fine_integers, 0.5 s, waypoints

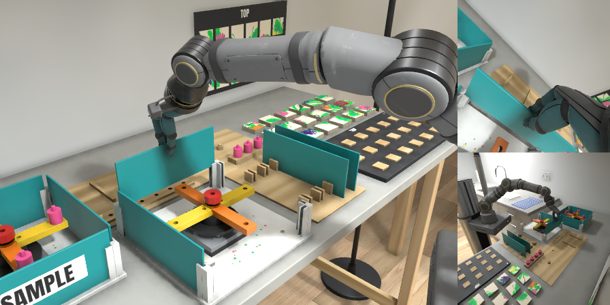R 662 24 127, -1 -3 -100, 88 -48 0, 0, tips 12 32 104, 20 42 105, 5 44 105. Base. Camera 236 645 478, 39 -81 -43, -90 -43 0
66224,2415,12664,26885,15904,-364,0,1234,3170,10443,1988,4210,10546,510,4446,10506,0,0,0

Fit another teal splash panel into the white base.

66156,2290,11551,26937,15928,-270,32,1696,4848,9753,1856,3748,10325,522,3830,10244,16,-7,0
